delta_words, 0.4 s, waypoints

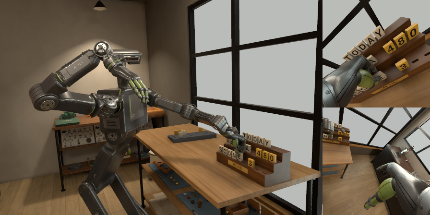R -118 101 909, 0 100 0, 92 0 -39, 96, tips 15 -12 123, 21 106 124, 4 106 125, -13 107 122, -28 104 102. L 403 462 1227, 9 100 1, -91 9 -39, 0, tips 15 -38 124, 16 -59 125, 7 -45 63, -10 -43 55, -22 -42 51. Base. Camera 566, -1 15 99, 100 6 0

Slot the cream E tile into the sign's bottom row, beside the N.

R right 0 tipaway 0t500500500 L down 9 near 1t502485495i502514495m500500501r500500500l500500500
